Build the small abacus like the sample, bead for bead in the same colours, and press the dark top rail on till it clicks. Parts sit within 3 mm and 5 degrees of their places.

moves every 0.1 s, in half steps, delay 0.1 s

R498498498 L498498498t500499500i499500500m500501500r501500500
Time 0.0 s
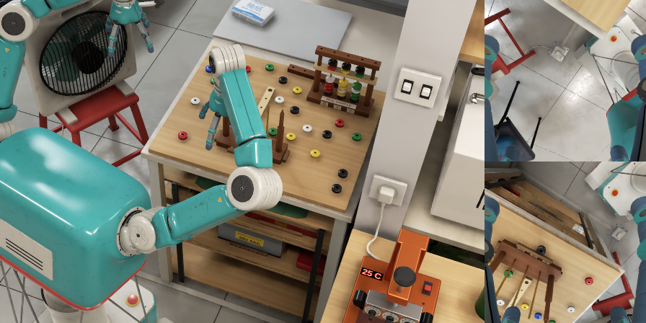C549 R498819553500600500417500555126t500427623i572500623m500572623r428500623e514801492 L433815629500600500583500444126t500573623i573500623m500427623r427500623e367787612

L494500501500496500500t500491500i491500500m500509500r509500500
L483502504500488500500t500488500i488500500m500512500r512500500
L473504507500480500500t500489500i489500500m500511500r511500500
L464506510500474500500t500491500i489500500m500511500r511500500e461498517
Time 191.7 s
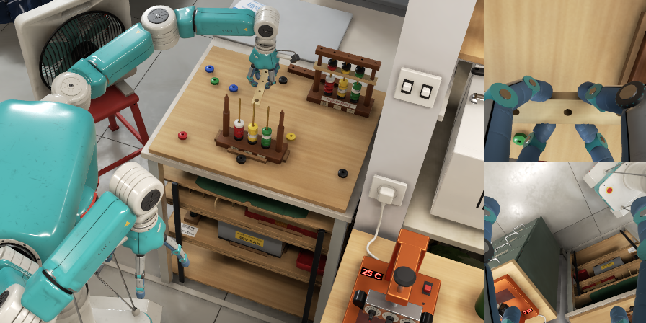C549 R462786437501600500505500600126t500427623i572500623m500572623r428500623e415768395 L525859639500600500554500416031t500523622i523500623m500479623r478500622e452814641

L493404477500474500500
L494420471500468500500
L494442469500466500500
L492462467500464500500
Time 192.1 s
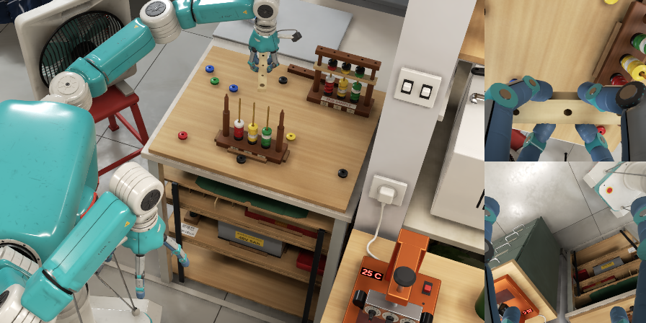C549 R462786437501600500505500600126t500427623i572500623m500572623r428500623e415768395 L524840634500600500571500429031t500523622i523500623m500479623r478500622e453806638

L492476467500464500500
L492482469500464500500
L492488469500464500500m501522489
L492490469500464500500m501522489
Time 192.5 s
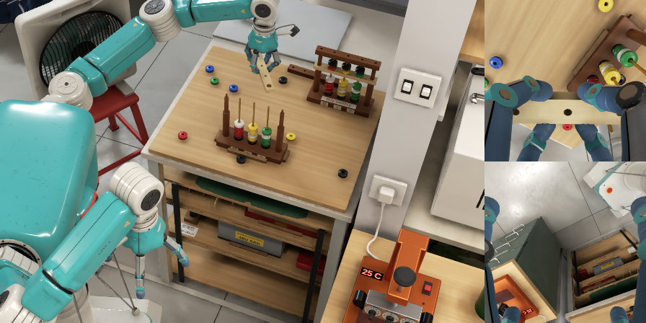C549 R462786437501600500505500600126t500427623i572500623m500572623r428500623e415768395 L522835627500600500587500451031t500523622i523500623m500479623r478500622e453804637

L492492469500464500500m501522490
L492494467500464500500m502522490r520501490
L492496467500464500500t500485493i478501489m502522490r520501490
L492496467500464500500i478501489m502522489r520501490
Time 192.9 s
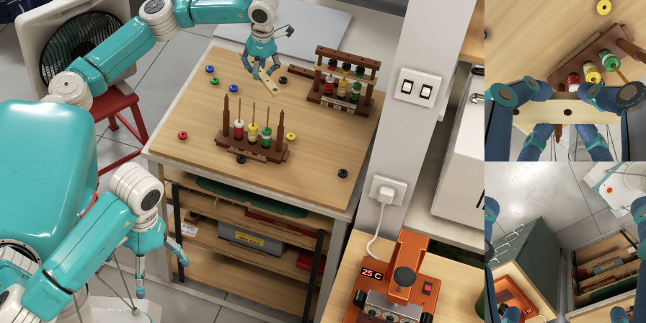C549 R462786437501600500505500600126t500427623i572500623m500572623r428500623e415768395 L521835620500600500597500476031t500523622i523500623m500479623r478500622e453803636

L492498469500464498500i478501489m502522489r520501490
L492498469500464498500i478501489m502522489r520501490
L492500469500464500500i478501489m502522489r520501490
L492500467498464500500i477501489m502522489r520501490
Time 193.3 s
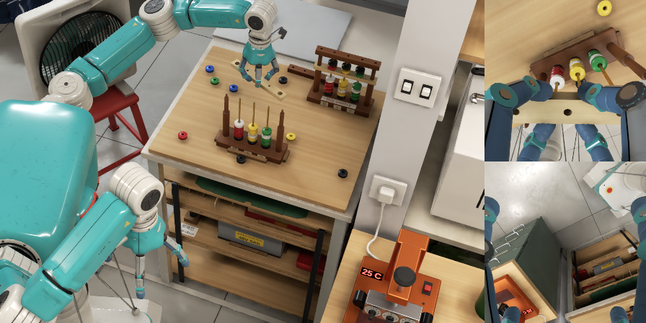C549 R462786437501600500505500600126t500427623i572500623m500572623r428500623e415768395 L519835613500600500600500503031t500523622i523500623m500479623r478500622e453803636

L492504467500464500500i477501489m502522489r520501490e498494498
L492504469500466500500i477501489m502522489r520501490
L491504473500470500500i478501489m502522489r520501490
L493504477500474500500i478501489m502522489r520501490
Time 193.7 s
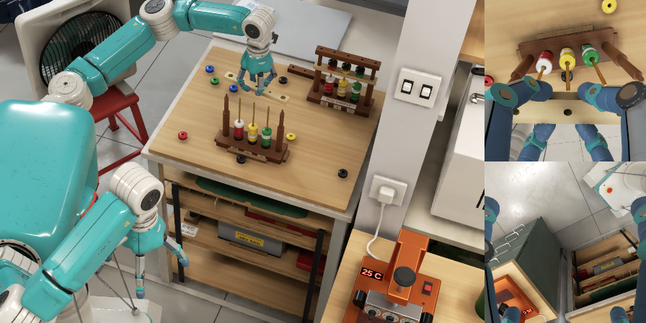C549 R462786437501600500505500600126t500427623i572500623m500572623r428500623e415768395 L518836606500600500596500528031t500523622i523500623m500479623r478500622e454802635

L494504483500480500500i477501489m502522489r520501490
L496502487500486500500i477501489m502522489r520501490
L497500494500492500500i477501489m503522489r520501490
Li477501488m503522489r520501490
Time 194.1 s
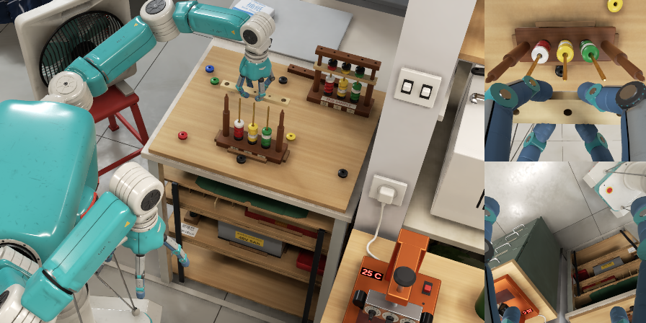C549 R462786437501600500505500600126t500427623i572500623m500572623r428500623e415768394 L517837603500600500591500541031t500523622i523500623m500479623r478500622e454802635

Li477501488m503522489r520501490
Li477501488m503522489r520501490
Li478501489m503522489r520501490
L499500504500500502500i478501489m503522489r520501490
L499504506i477501489m503521489r520501490
L499508506500500502500i477501488m503521489r520501490
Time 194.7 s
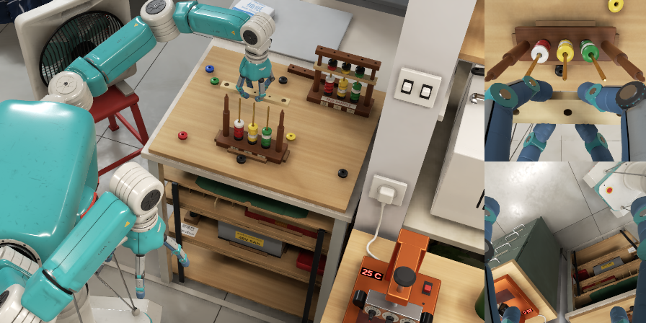C549 R462786437501600500505500600126t500427623i572500623m500572623r428500623e415768394 L517837603500600500591500541031t500523622i523500623m500479623r478500622e454802635

L497508506i477501488m503521489r520501490
L497506506i478501489m503521489r520501490
L499506506i478501489m503521489r520501490
L499508506i478501489m503521489r520501490
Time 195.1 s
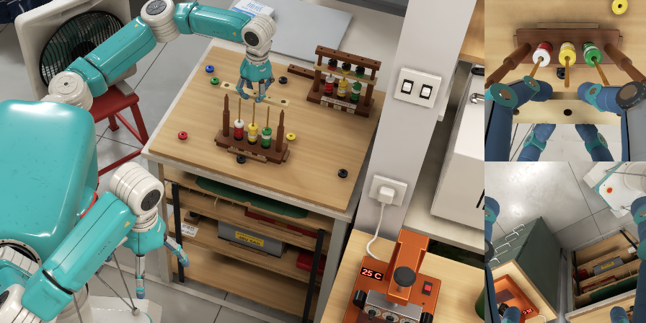C549 R462786437501600500505500600126t500427623i572500623m500572623r428500623e415768394 L517840604499600500591501541031t500523622i523500623m500479623r478500622e454803635

L498508504i478501488m503521489r520501490
L498508500i478501489m503521490r520501491
L498508500i478501489m503521490r520501491
L498508500i478501489m504521490r520501491
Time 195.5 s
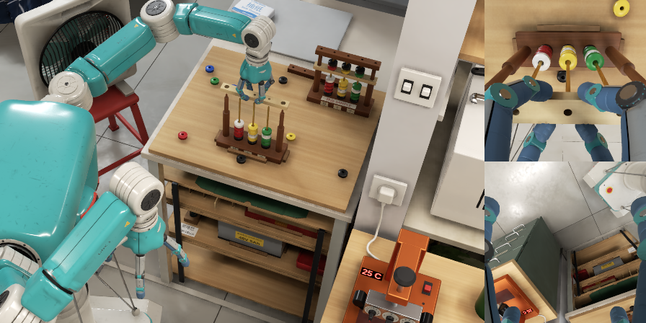C549 R462786437501600500505500600126t500427623i572500623m500572623r428500623e415768394 L517842605499600500591501541031t500523622i523500623m500479623r478500623e454804636

L498508500i478501489m504521490r520501490
L498508500i478501489m504521490r520501490
L498506500i478501489m504521490r520501490
L498506500i478501489m504521490r520501490
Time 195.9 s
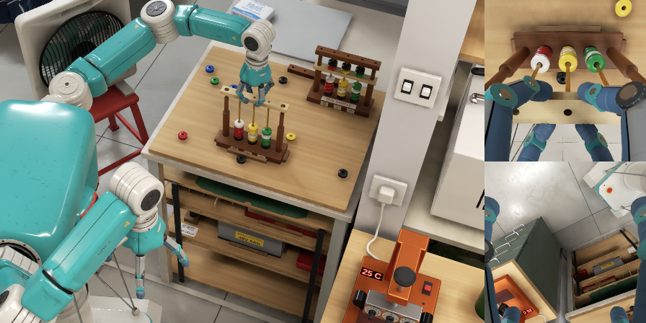C549 R462786437501600500505500600126t500427623i572500623m500572623r428500623e415768394 L517844605499600500591501541031t500523622i523500623m500479623r478500623e454805637

L498508500i478501489m504521490r519501490
L498508502i478501489m504521490r519502490
L498508502i478501489m504521490r519502491
L500508500i477501489m504521490r519502491
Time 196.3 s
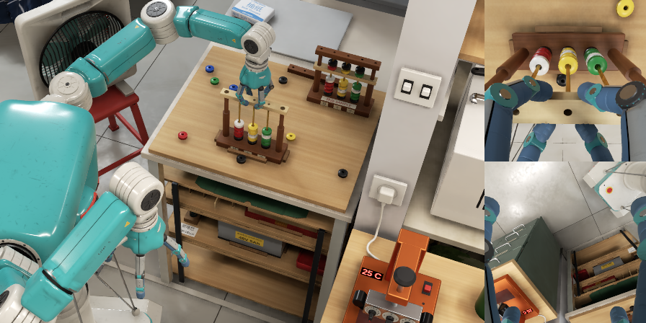C549 R462786437501600500505500600126t500427623i572500623m500572623r428500623e415768394 L517847605499600500591501541031t500523622i523500623m500479623r478500623e454806637

L500508500i478502489m504521490r519502491
L498506500i478502489m504521490r519502491
Li478502489m504521490r519502491
Li477502489m504521490r519502491
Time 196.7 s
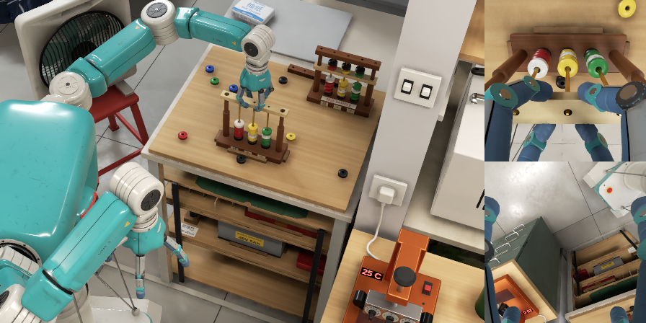C549 R462786437501600500505500600126t500427623i572500623m500572623r428500623e415768394 L517849605499600500591501541031t500523622i523500623m500479623r478500623e454807637

Li477502489m504521490r519502491
Li478502489m504521490r519502491
L500500500i478502489m504521490r519502491
L500510500i478502489m504521490r519502491
L498522500i477502488m504521490r519502491
L498534500i477502488m504521490r519502491
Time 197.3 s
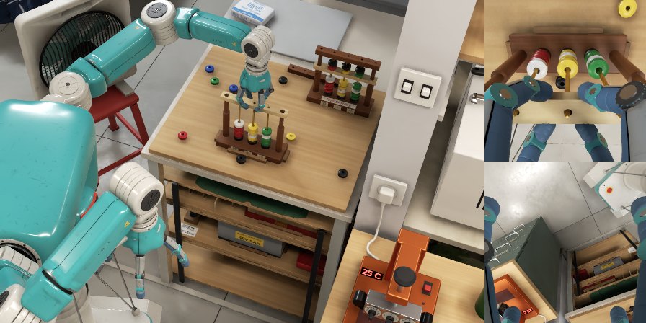C549 R462786437501600500505500600126t500427623i572500623m500572623r428500623e415768394 L517850605499600500591501541031t500523622i523500623m500479623r478500623e454807637

L498540500i478502489m504521490r519502491
L498540500i478502489m504521490r519502491
L498532500i478502489m504521490r519502491
L498522500i478502489m504521490r519502491
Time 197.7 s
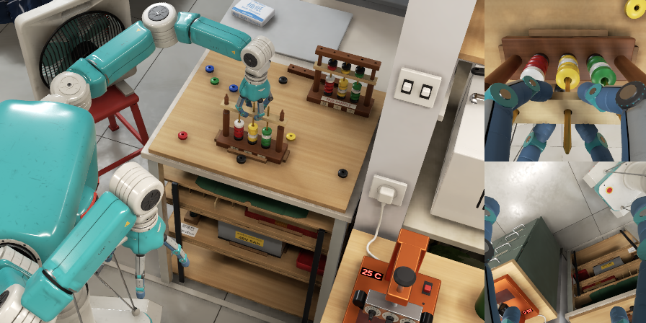C549 R462786437501600500505500600126t500427623i572500623m500572623r428500623e415768394 L517859605499600500591501541031t500523622i523500623m500479623r478500623e454811639

L498512500i478502489m504521490r519502491
Li478502489m504521490r518502491
Li478502489m504521490r518502491
Li478502489m504521490r518502491
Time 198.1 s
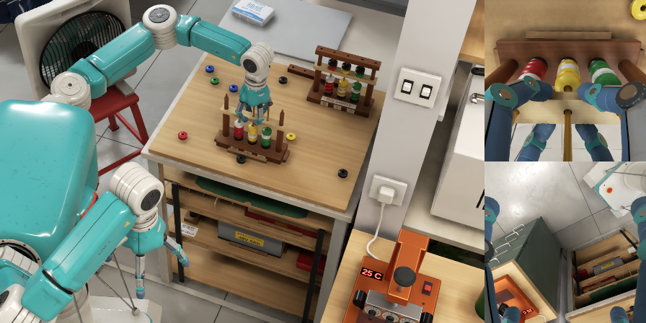C549 R462786437501600500505500600126t500427623i572500623m500572623r428500623e415768394 L517862605499600500591501541031t500523622i523500623m500479623r478500623e454812639

Li478502489m505521490r518502491
Lt500491496i487501494m503512495r511501495
Lt500499500i499500500m500501500r501500500
Lt500501500i501500500m500499500r499500500
Lt500503500i502500500m500498500r498500500
Lt500503500i503500500m500497500r497500500
Lt500507500i507500500m500491500r492500500
Lt500514500i514500500m500484499r485500500
Lt500511500i511500500m500487499r488500500
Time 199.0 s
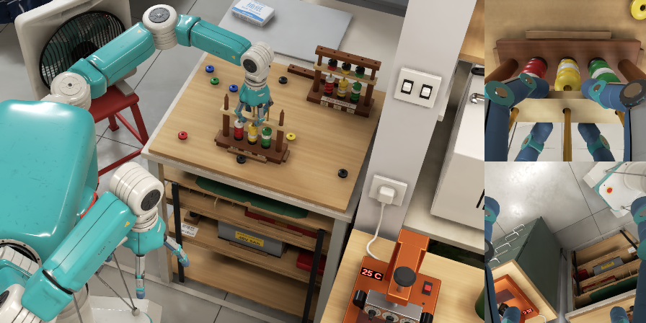C549 R462786437501600500505500600126t500427623i572500623m500572623r428500623e415768394 L517862605499600500591501541041t500528623i528500623m500474624r474500623e454812639

Lt500506500i507500500m500492500
Li502500500m500498500
hold
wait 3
L498492500
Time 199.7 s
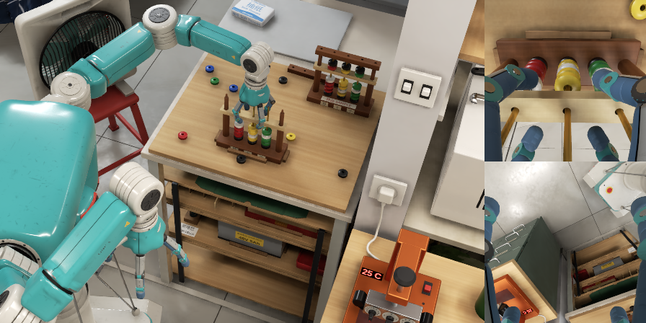C549 R462786437501600500505500600126t500427623i572500623m500572623r428500623e415768394 L517862605499600500591501541063t500538623i538500623m500462623r462500623e454812639

L498480500
L500462500
L500444500
L496428501
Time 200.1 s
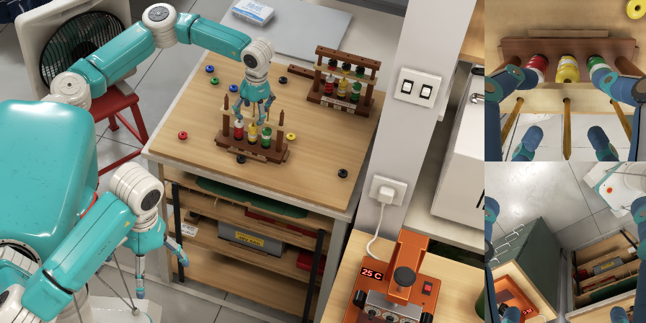C549 R462786437501600500505500600126t500427623i572500623m500572623r428500623e415768394 L517857605499600500591501541063t500538623i538500623m500462623r462500623e454811639

L488410502
L467408504
L440424509
L415448515
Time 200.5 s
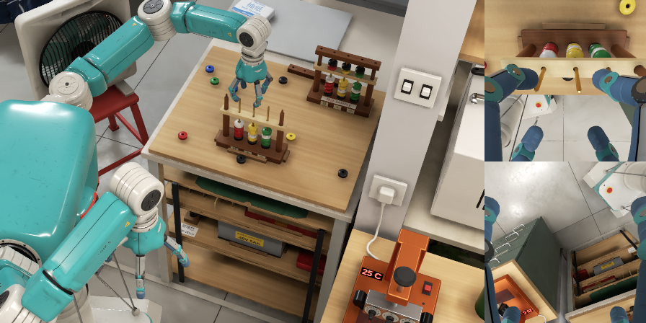C549 R462786437501600500505500600126t500427623i572500623m500572623r428500623e415768394 L513839605499600500591501541063t500538623i538500623m500462623r462500623e452804638

L401470518
L397488517
L397504517500500500500
L403522516
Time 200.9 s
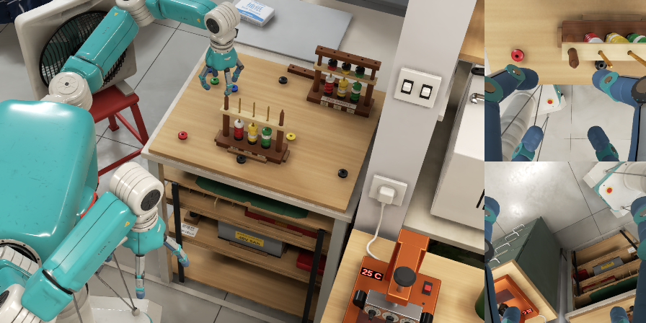C549 R462786437501600500505500600126t500427623i572500623m500572623r428500623e415768395 L492834609500600500591500541063t500538623i538500623m500462623r462500623e437801648

L414544513498500500500
L428566511
L446584509
L463594507
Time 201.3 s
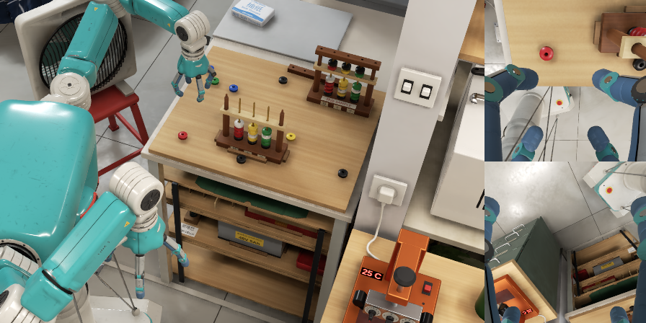C549 R462786437501600500505500600126t500427623i572500623m500572623r428500623e415768394 L475846612500600500591500541063t500538623i538500623m500462623r462500623e419800656

L471596504500502500500
L473590503
L477580503
L483564504
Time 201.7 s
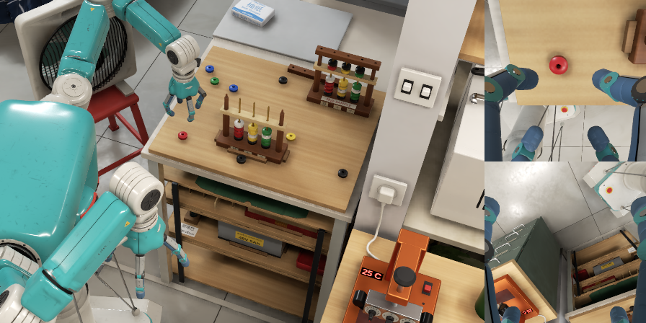C549 R462786437501600500505500600126t500427623i572500623m500572623r428500623e415768395 L469867613500600500591500541063t500538623i538500623m500462623r462500623e413802658

L488544502
L492526501
L496510501
hold
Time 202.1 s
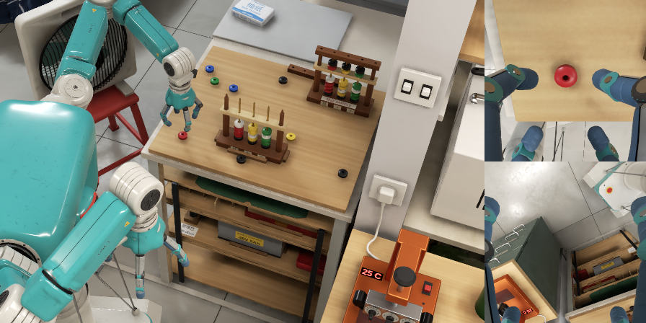C549 R462786437501600500505500600126t500427623i572500623m500572623r428500623e415768394 L467876613500600500591500541063t500538623i538500623m500462623r462500623e412803658

L498498500
hold
L500506500t500495500i495500500m500505500r505500500
L500522500
L500538500t500495500i495500500m500505500r505500500
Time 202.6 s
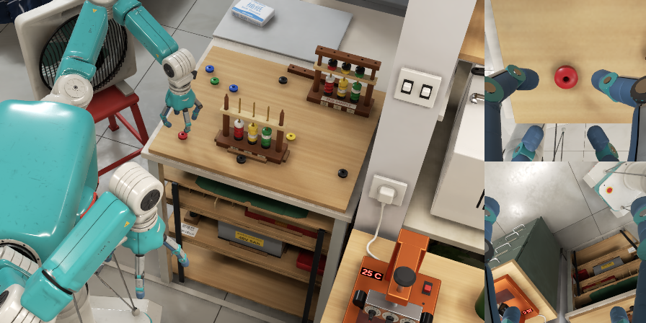C549 R462786437501600500505500600126t500427623i572500623m500572623r428500623e415768394 L467877613500600500591500541059t500536623i536500623m500464623r463500623e412804658

L500546500t500495500i495500500m500505500r505500500
L500546500t500495500i495500500m500505500r505500500
L500540500t500495500i495500500m500505500r505500500e516510498
L500530500t500495500i495500500m500505500r505500500
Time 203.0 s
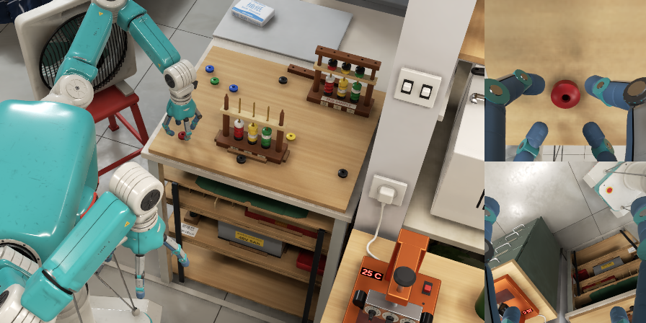C549 R462786437501600500505500600126t500427623i572500623m500572623r428500623e415768394 L467888613500600500591500541047t500530623i531500623m500469623r469500623e416807659

L500518500t500495500i495500500m500505500r505500500
L498510500t500495500i495500500m500505500r505500500
L498504500t500495500i495500500m500505500r505500500
L498502500t500495500i495500500m500505500r505500500
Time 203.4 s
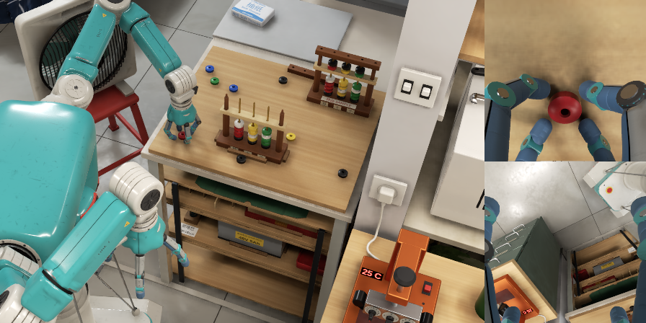C549 R462786437501600500505500600126t500427623i572500623m500572623r428500623e415768395 L467892613500600500591500541036t500524623i525500623m500475623r474500623e418808658

Lt500495500i495500500m500505500r505500500
Lt500495500i494500500m500505500r505500500
Lt500495500i494500500m500505500r506500500
Lt500495500i494500500m500505500r506500500
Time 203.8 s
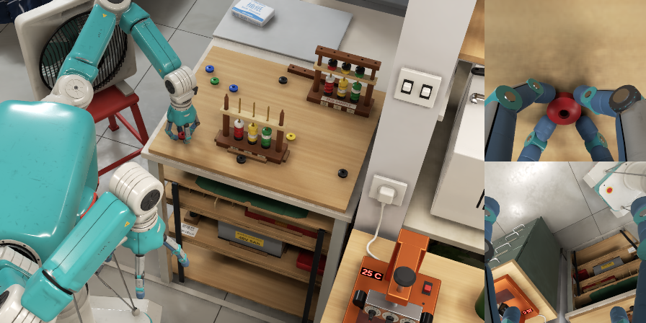C549 R462786437501600500505500600126t500427623i572500623m500572623r428500623e415768395 L467892613500600500591500541025t500518623i520500624m500480623r478500624e418808658

Lt500501500i494500500m500501500r507500500
L500494502i499500499r507500499
L500484502t500501499r506500499
L504468501t500494498i492500496m500508497r508500496
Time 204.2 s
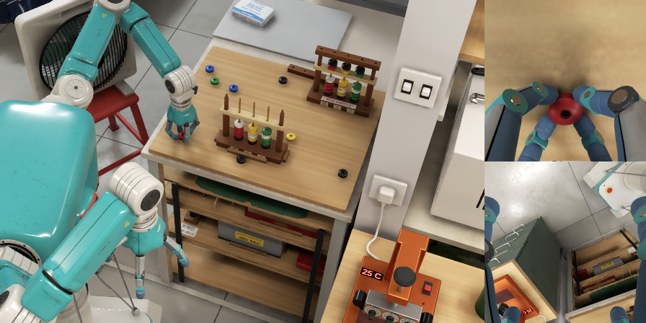C549 R462786437501600500505500600126t500427623i572500623m500572623r428500623e415768395 L467891613500600500591500541025t500519624i518500624m500480624r481500625e418808658

L506448499t500492498i489500496m500511496r509500495
L512432498t500493498i490500496m500509496r507500496
L521414497t500495498
L527404497m500508497
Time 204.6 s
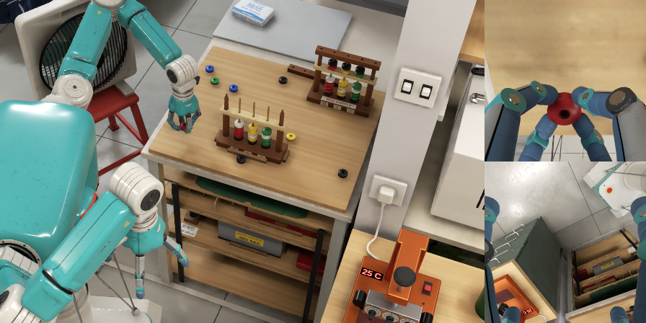C549 R462786437501600500505500600126t500427623i572500623m500572623r428500623e415768395 L469880613500600500591500541022t500517623i518500624m500481624r482500624e416805658

L531398496r508500497
L535398494
L537400495
L543402495t500494498i490500496m500509497
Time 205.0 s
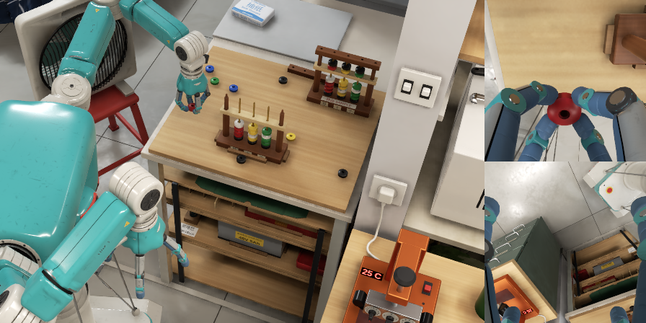C549 R462786437501600500505500600126t500427623i572500623m500572623r428500623e415768395 L476858612500600500591500541022t500517623i518500624m500481624r482500624e418803657

L551408494e551488480
L566420492
L580440490t500494497i489500496m500509496
L588464489m500510496r509500496
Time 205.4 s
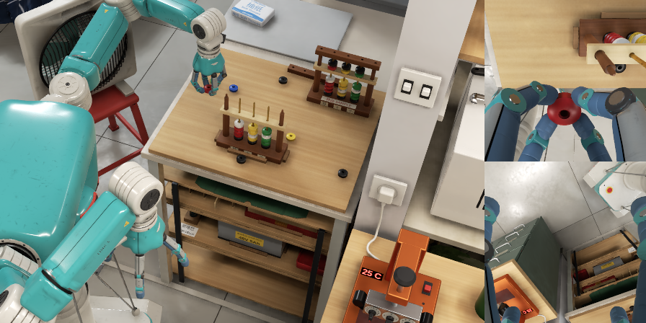C549 R462786437501600500505500600126t500427623i572500623m500572623r428500623e415768394 L489840611500600500591500541022t500516624i518500624m500481624r482500624e428801653

L582486490502498500500t500493497i488500495
L566498492t500493497r510500496
L547502496500500498500
L531502498
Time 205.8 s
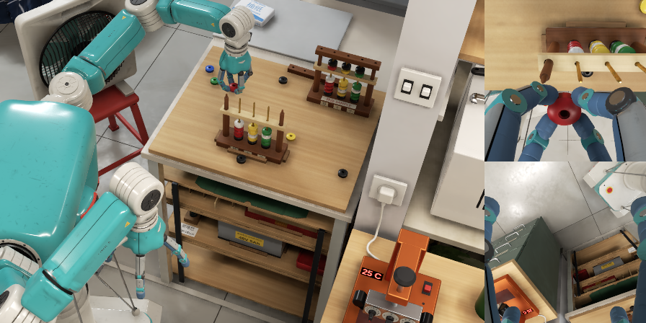C549 R462786437501600500505500600126t500427623i572500623m500572623r428500623e415768394 L505837608499600500591501541022t500516623i517500624m500481624r482500624e443802645

Lm499511495r509499496
hold
L498498500
hold
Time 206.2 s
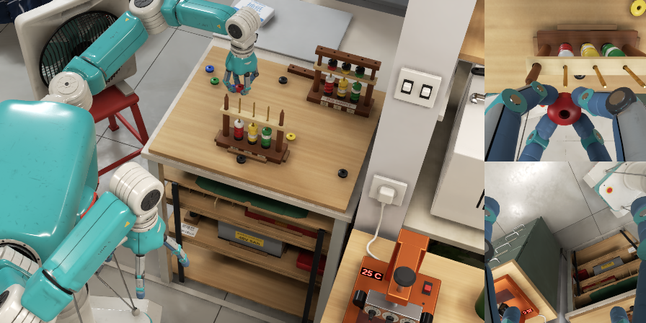C549 R462786437501600500505500600126t500427623i572500623m500572623r428500623e415768394 L508838608500600500591500541022t500516623i517500624m500482624r482500624e446802643

hold
L500514500
L500530500
L498532502i488499494m499510495r509499496
L498524502i488499494m499510495r509499496
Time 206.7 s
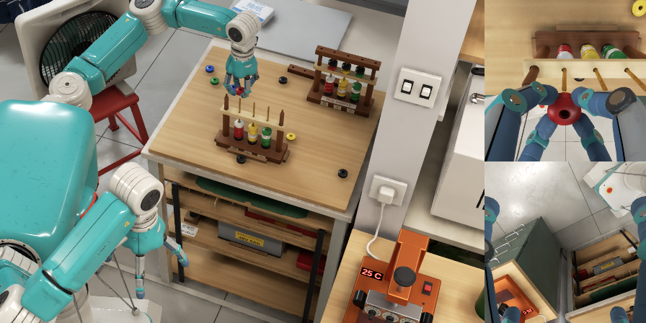C549 R462786437501600500505500600126t500427623i572500623m500572623r428500623e415768394 L508841608500600500591500541022t500516623i517500624m500482624r482500624e446804643

L498518500i488499494m499510495r508499496
L498518500i488499495m499510496r508499497
L498524500i488499494m499510496r508499496
L498532502i488499494m499510496r509499496
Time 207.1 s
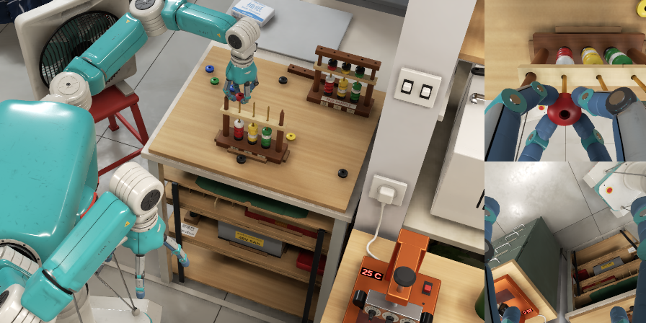C549 R462786437501600500505500600126t500427623i572500623m500572623r428500623e415768394 L508846608500600500591500541022t500516623i517500624m500482623r482500624e446806644

L498540502i488499494m498510496r509499496e498506504
L498542500i488499495m498510496r509499497
L498534500i488499495m498510496r509499497
L498526500i488499495m498510496r509499496
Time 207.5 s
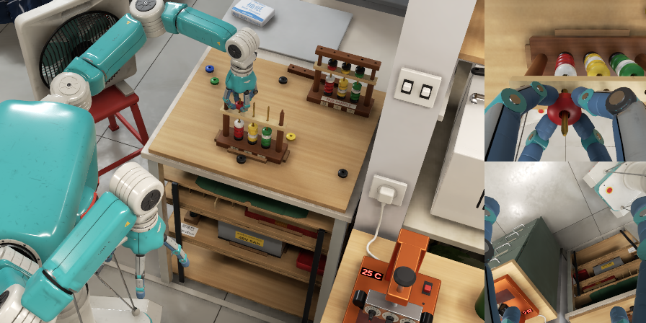C549 R462786437501600500505500600126t500427623i572500623m500572623r428500623e415768395 L508855608500600500591500541022t500516623i517500624m500481623r482500624e445807645

L500512500i488499495m498510496r509499496
Lt500492496i488499494m498510496r509499496
L498498500i488499494m498510496r508499496
Li488499494m498510496r508499496
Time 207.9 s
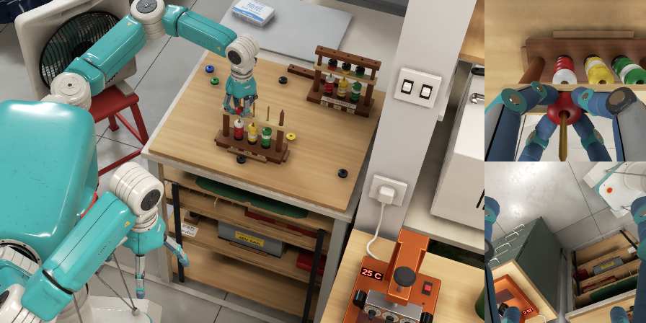C549 R462786437501600500505500600126t500427623i572500623m500572623r428500623e415768395 L508859608500600500591500541022t500516623i517500624m500481623r482500624e445809645

Lt500494497i491499496m499508497r506499497
Lt500498499i497500499m500503499r502500499
Lt500501500i501500500m500499500r499500500
Lt500502500i502500500m500498500r498500500
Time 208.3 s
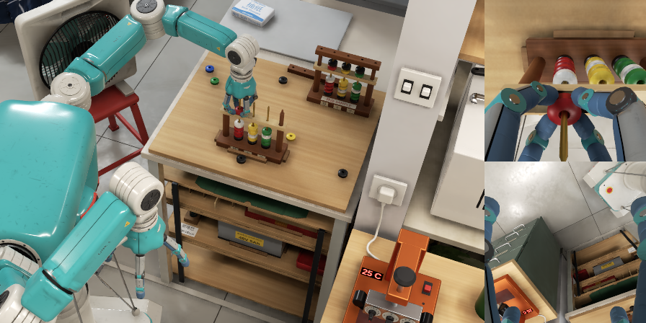C549 R462786437501600500505500600126t500427623i572500623m500572623r428500623e415768395 L508859608500600500591500541022t500516623i518500624m500481624r482500624e445809645

Lt500503500i503500500m500497500r497500500
Lt500504500i504500500m500496500r496500500
Lt500512500i511500500m500489500r489500500
Lt500512500i512500500r489500500
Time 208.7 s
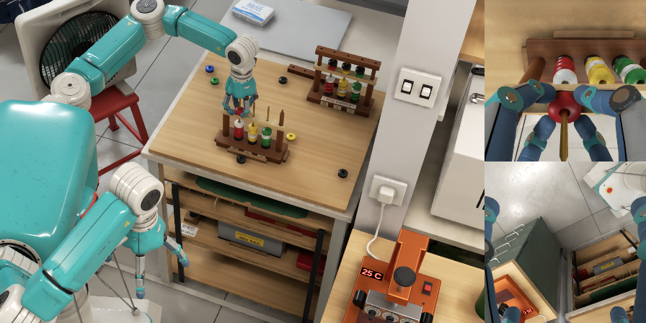C549 R462786437501600500505500600126t500427623i572500623m500572623r428500623e415768395 L508859608500600500591500541028t500520623i521500624m500478624r479500624e445809645

Li509500499
Lm500496499
hold
hold
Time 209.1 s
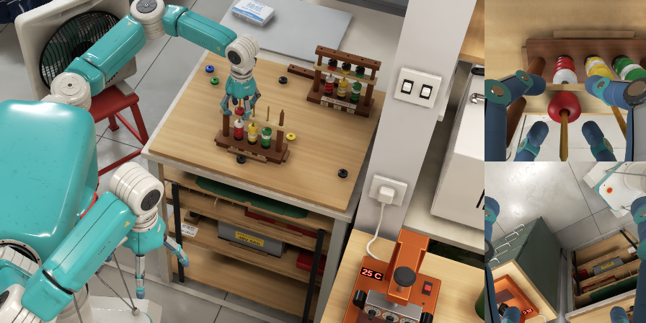C549 R462786437501600500505500600126t500427623i572500623m500572623r428500623e415768395 L508859608500600500591500541050t500531623i531500623m500469623r469500624e445809645

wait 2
L498496500
L500484500
L500470500
L498452500
L498436500
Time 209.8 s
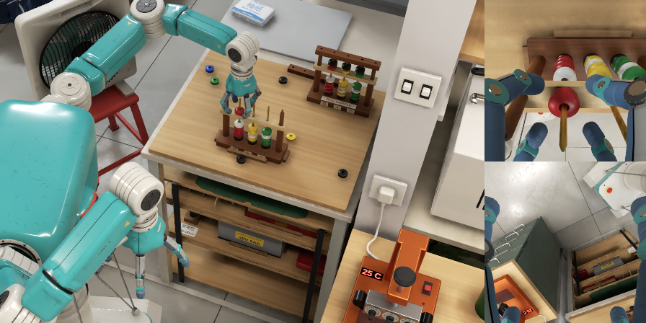C549 R462786437501600500505500600126t500427623i572500623m500572623r428500623e415768395 L508856608500600500591500541050t500532623i532500623m500468623r468500624e445808645

L498430498500506500500
L499434492500516500500
L500454488500526500500
L500474486500532500500
